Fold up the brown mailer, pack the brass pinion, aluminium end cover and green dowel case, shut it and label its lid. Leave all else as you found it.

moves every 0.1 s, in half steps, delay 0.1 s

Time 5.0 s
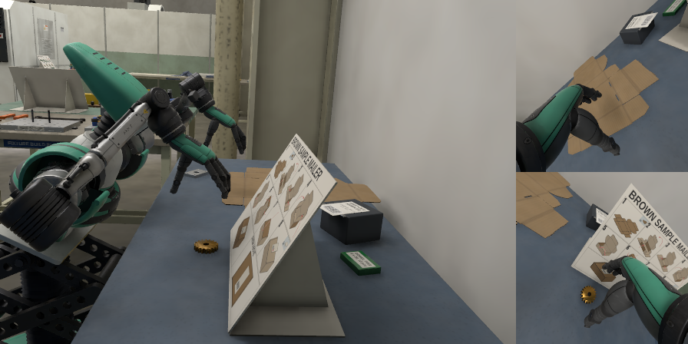C515 R470574483500600500600500501096t515488623i521606624m504606625r487607622l472604602e413566415 L476568576499600500400499500096t515512623i521394624m504394625r487393622l472396602e428552652

hold
B499503500
B496509501
B492519501
R497496506 L497498506 B487529502
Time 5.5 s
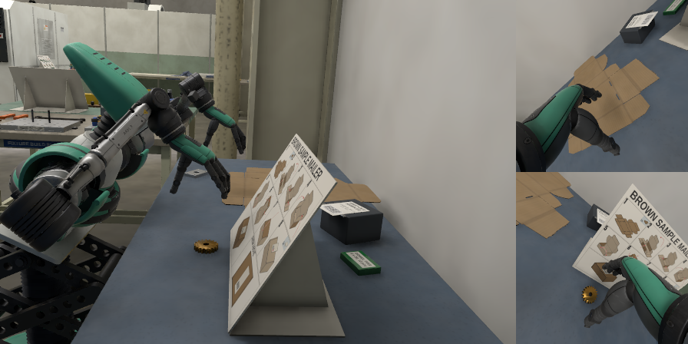C515 R469574486499600501600501501096t515488623i521606624m504606625r487607622l472604602e411566418 L475569579499600501400499500096t515512623i521394624m504394625r487393622l472396602e426552655

B484539503
B480546504
B478551503
B476554503
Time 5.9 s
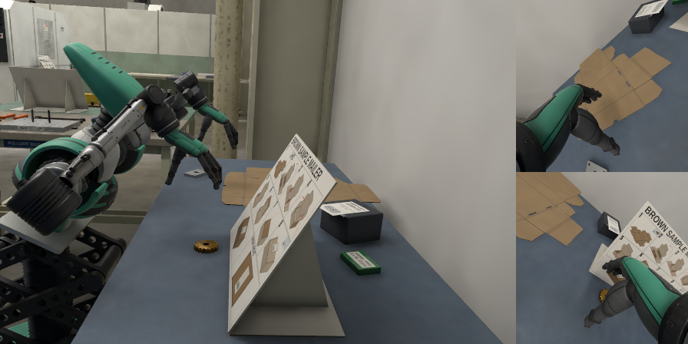C515 R462574505499600500600501502096t515488623i521606624m504606625r487607622l472604602e405566436 L467569598499600500400499499096t515512623i521394624m504394625r487393622l472396602e418552673

B476557504
B476557504
B477555504
B478550504
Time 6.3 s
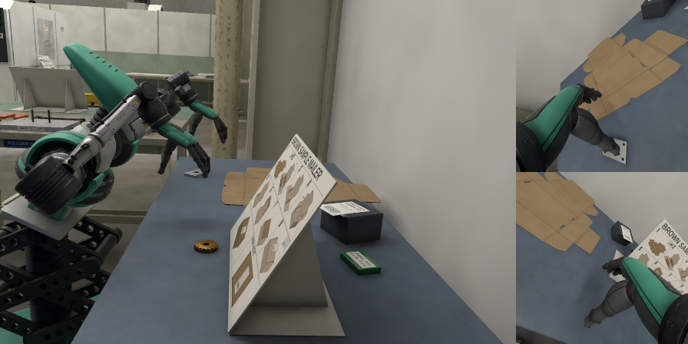C515 R452574529500600500600500503096t515488623i521606624m504606625r487607622l472604602e396566459 L457568622499600500400499498096t515512623i521394624m504394625r487393622l472396602e407552696

B480545504
B484537503
B488529502
B492518501
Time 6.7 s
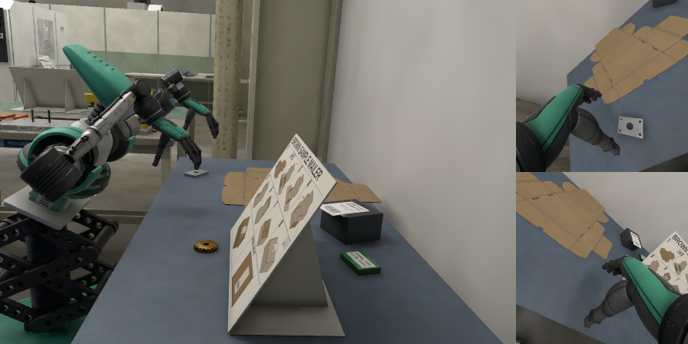C515 R445574545500600500600500504096t515488623i521606624m504606625r487607622l472604602e390566474 L449568638499600500400499497096t515512623i521394624m504394625r487393622l472396602e398552712

B496509500
hold
hold
hold
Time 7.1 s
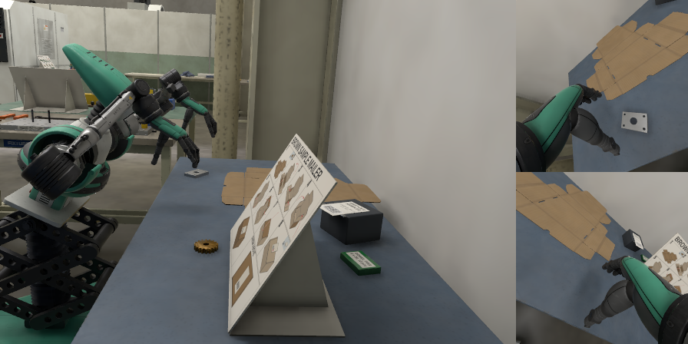C515 R445574547500600500600500504096t515488623i521606624m504606625r487607622l472604602e389566477 L448568640499600500400499497096t515512623i521394624m504394625r487393622l472396602e397552714

hold
hold
hold
hold
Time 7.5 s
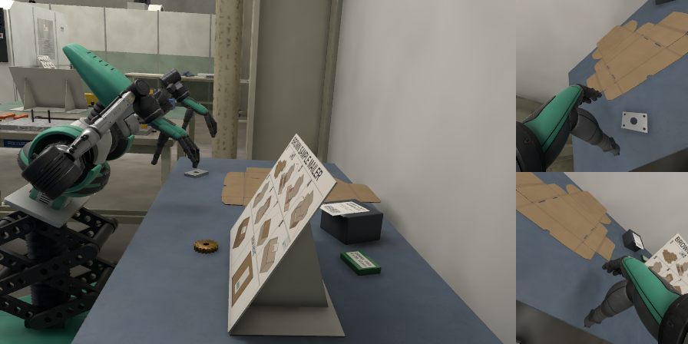C515 R444574547500600500600500504096t515488623i521606624m504606625r487607622l472604602e389566477 L448568640499600500400499497096t515512623i521394624m504394625r487393622l472396602e397552714

L499510496500514500500t500495501i500505501m500506500r500506500l500504502
L497520491500526500500t500489501i500511501m500511500r500511500l500508504
L498528489500534500500t500492501i500507501m500512500r500512500l500508504
L498528488500534500500t500494500i500505500m500505500r500505500
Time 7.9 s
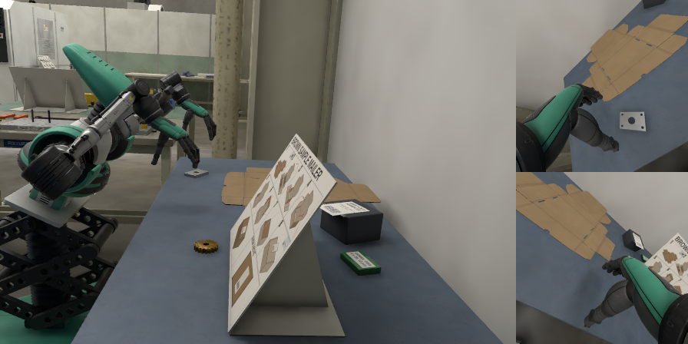C515 R445574547500600500600500504096t515488623i521606624m504606625r487607622l472604602e389566477 L448571639499600500400499508087t515504624i521403626m504402625r488401622l472401605e397553715

L498528488500536498500t500496501r500503500
L498528488498534498500t500481501i500510501m500504500
L498528489498534500500t500499500i501500500m500501500
L498528489500534500500t500487500i500506501m500504500l500501500
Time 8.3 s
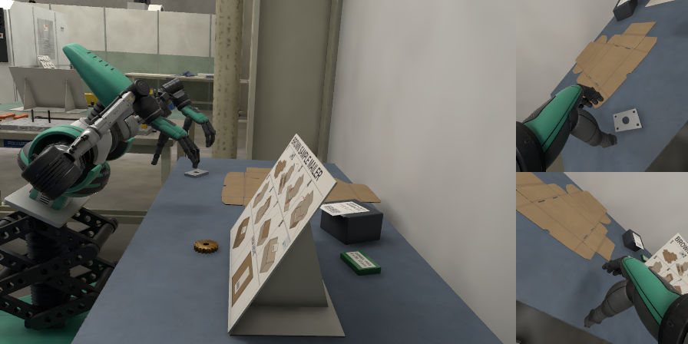C515 R445574547500600500600500504096t515488623i521606624m504606625r487607622l472604602e389566477 L448577636500600500405500532070t515493626i521409626m504407625r488406622l472404607e395558718

L498528489500534500500t500508499i500497499m500499500
L498526488500532500500t500506499
L497516491498522500500
hold
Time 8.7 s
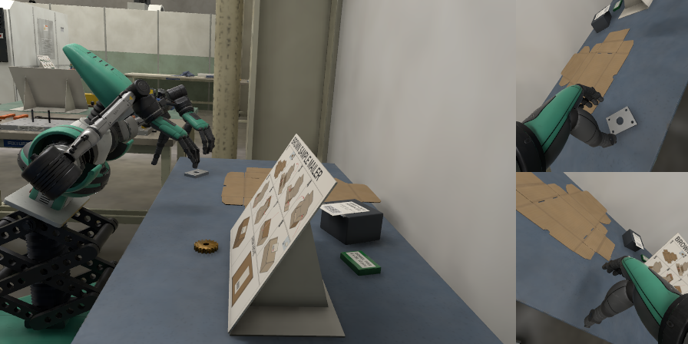C515 R445574547500600500600500504096t515488623i521606624m504606625r487607622l472604602e389566477 L447582634500600500416500554076t515498624i521407625m504407625r488406622l472405607e394563720

hold
hold
hold
L497534495498500498500e489506506
L493564491499500496500e484516510
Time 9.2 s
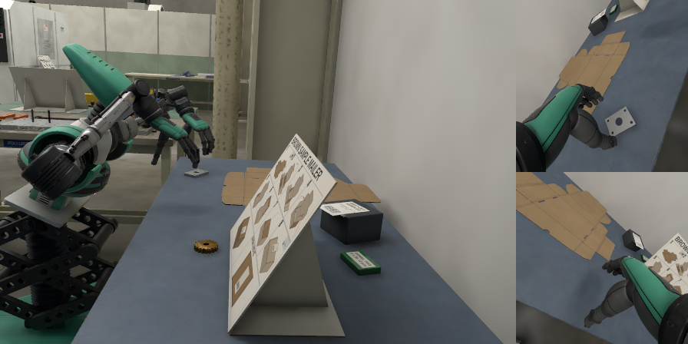C515 R445574547500600500600500504096t515488623i521606624m504606625r487607622l472604602e389566477 L447582634500600500416500554078t515499624i521407625m504406625r488406622l472405607e393563720

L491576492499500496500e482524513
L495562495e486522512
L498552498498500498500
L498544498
